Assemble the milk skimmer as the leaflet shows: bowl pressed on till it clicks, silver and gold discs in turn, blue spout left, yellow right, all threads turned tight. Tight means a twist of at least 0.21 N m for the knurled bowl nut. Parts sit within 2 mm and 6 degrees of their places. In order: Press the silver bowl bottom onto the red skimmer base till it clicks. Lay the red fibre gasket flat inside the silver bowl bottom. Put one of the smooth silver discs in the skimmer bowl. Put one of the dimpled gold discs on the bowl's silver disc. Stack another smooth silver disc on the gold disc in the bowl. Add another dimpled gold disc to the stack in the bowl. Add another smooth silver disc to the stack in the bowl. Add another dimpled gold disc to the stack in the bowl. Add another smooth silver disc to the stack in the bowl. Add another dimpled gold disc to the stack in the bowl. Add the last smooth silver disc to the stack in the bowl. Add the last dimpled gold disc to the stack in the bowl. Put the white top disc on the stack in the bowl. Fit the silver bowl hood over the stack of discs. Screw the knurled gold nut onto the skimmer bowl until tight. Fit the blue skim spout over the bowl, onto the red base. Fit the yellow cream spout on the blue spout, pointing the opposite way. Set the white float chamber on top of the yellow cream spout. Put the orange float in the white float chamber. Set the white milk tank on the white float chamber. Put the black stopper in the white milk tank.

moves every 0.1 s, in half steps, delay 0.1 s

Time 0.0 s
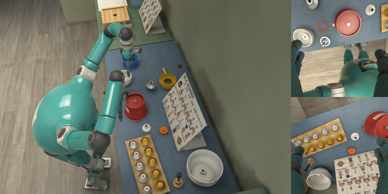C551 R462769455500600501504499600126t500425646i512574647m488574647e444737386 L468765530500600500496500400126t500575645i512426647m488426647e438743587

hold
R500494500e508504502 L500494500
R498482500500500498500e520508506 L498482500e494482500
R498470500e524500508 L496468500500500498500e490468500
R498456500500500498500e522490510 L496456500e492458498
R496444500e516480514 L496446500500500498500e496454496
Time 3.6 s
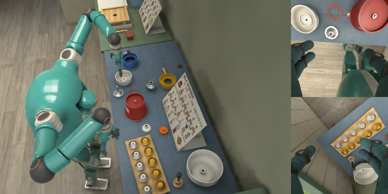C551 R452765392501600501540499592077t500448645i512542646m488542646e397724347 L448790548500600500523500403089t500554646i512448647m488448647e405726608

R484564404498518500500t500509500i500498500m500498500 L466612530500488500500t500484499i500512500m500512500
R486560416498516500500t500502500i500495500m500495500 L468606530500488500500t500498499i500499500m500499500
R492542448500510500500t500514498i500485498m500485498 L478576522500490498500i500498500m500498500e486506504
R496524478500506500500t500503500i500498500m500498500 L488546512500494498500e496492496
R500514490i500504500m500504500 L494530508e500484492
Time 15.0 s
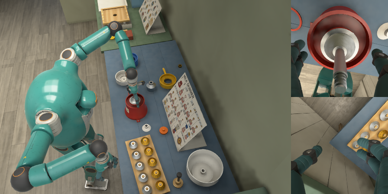C551 R448784370500600500553499585064t500459645i512540647m488540647e378730342 L471828517500600499538499408121t500570647i512430647m488432648e447732576

hold
L506484506500496500500e494486504
L510468516500490500500e484478512
L516468544500480500500e472482532
L518480574500468500500t500495500i500504500m500505500e460490550
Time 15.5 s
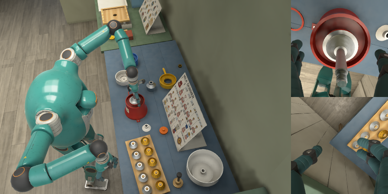C551 R448784370500600500553499585064t500459645i512540647m488540647e378730342 L472825519500600499542499409126t500575645i512426647m488426647e445729577

L506500600500460502500t500487500i500512500m500512500e450502564
L490512612500458500500t500488500e438504572
L468526614500458500500t500490500i500510499m500510499e430510572
L454532606500456500500t500493500i500510499m500510499e428514566
L444544592502456500500t500495500i500511500m500511500
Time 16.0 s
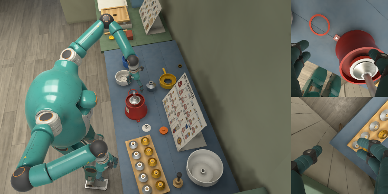C551 R448784370500600500553499585064t500459645i512540647m488540647e378730342 L471826544500600499571499429106t500562646i512439647m488438647e431730594

L436564574502458502500t500495500i500512500m500512500
L446576546500460500500t500494500i500512498m500512498
L462582520500464500500t500493500i500512494m500512494
L478572506500472500500t500492500i500513488m500513488
L490552500500480500500t500492499i500513486m500513486
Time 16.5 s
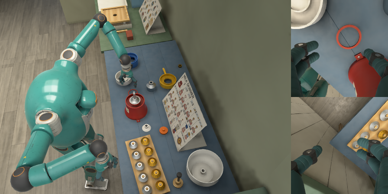C551 R448784370500600500553499585064t500459645i512540647m488540647e378730342 L457843561500600499592500461079t500553646i512457644m488457644e421736604

L498526498500490500500t500491496i500511490m500511490
L500508498t500491492i500510495m500510495
Lt500490488i500509498m500509498
L500500500t500488487i500511499m500511499
Lt500490491i500505500m500505500
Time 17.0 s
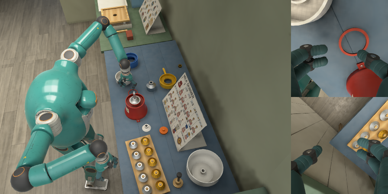C551 R448784370500600500553499585064t500459645i512540647m488540647e378730342 L456850561500600499595500470047t500538638i512475631m488474631e423740603

Lt500492496i500505500m500505500
Lt500494499i500503500m500503500
Lt500495500
Lt500492500
Lt500494500
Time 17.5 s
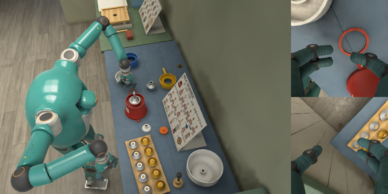C551 R448784370500600500553499585064t500459645i512540647m488540647e378730342 L456850561500600499595500470026t500526629i512482630m488482630e423740603

Lt500495500
Lt500499499i500502500m500502500
Lt500499500i500500501m500501500
L500514500t500498499i500502499m500502499
L500532500t500498500i500499500m500499500
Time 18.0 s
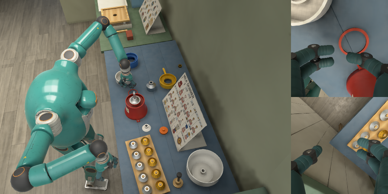C551 R448784370500600500553499585064t500459645i512540647m488540647e378730342 L456850561500600499595500470019t500520629i512484631m488484630e423740603

L500544500
L500544500
L500540500
L498536500
L500524500
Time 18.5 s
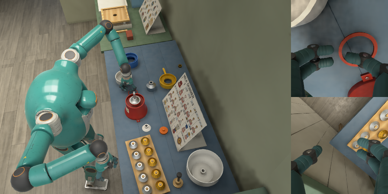C551 R448784370500600500553499585064t500459645i512540647m488540647e378730342 L456861561500600499595500470018t500518629i512483630m488483630e428746601

L500510500
hold
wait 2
L498502500
hold
L500502500
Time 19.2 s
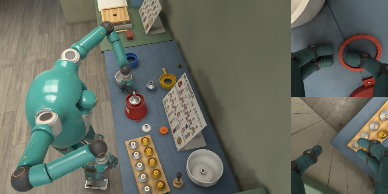C551 R448784370500600500553499585064t500459645i512540647m488540647e378730342 L456864561500600499595500470018t500518629i512483630m488483630e429748601

Lt500496500i500505500m500504500
hold
Lt500496500i500505500m500505500
Lt500497500i500505500m500505500
Lt500497500i500505500m500505500
Lt500497500i500505500m500505500
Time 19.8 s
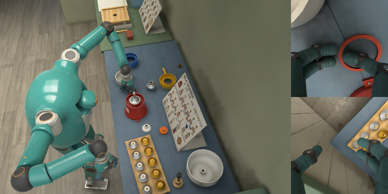C551 R448784370500600500553499585064t500459645i512540647m488540647e378730342 L456864561500600499595500470008t500513629i512488630m488488630e429748601

Lt500497500i500505500m500505500
Lt500496500i500505500m500505500
L500502500t500496500i500503500
Lt500500499i500501499m500500499
Lt500498498i500502498m500501499
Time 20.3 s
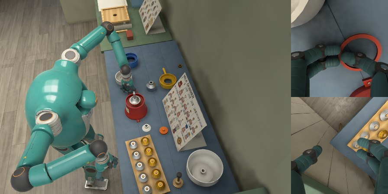C551 R448784370500600500553499585064t500459645i512540647m488540647e378730342 L456864561500600499595500470000t500510630i512494631m488494631e429748601

Lt500498497m500502498
Lt500496498i500503498
L500498500
L500490500
L500482500
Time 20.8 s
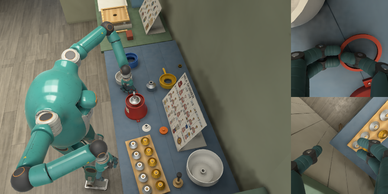C551 R448784370500600500553499585064t500459645i512540647m488540647e378730342 L456864561500600499595500470000t500510630i512494631m488494630e430748601

L500478500
L500474500502500500500
L502460498506500498500
L502442498508500498500
L506416498510500498500
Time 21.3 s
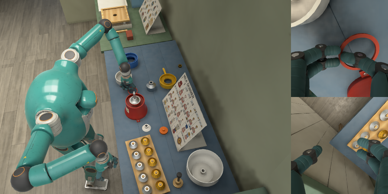C551 R448784370500600500553499585064t500459645i512540647m488540647e378730342 L456857561501600501595500470000t500510630i512494631m488494630e427745602

L512396494514500496500e478448502
L520386486516500496500e488446492
L528386476518498496500e500452486
L536388460518498496500e522452468
L536400440518500496500e546452448
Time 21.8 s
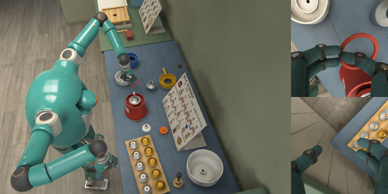C551 R448784370500600500553499585064t500459645i512540647m488540647e378730342 L461826557506599515595499470000t500510630i512494630m488494630e422732602

L536412418518500496500e564454428
L528426402516500496500e570456412
L516438390516500496500e570456396
L502448388516500496500
L486462392516500496500
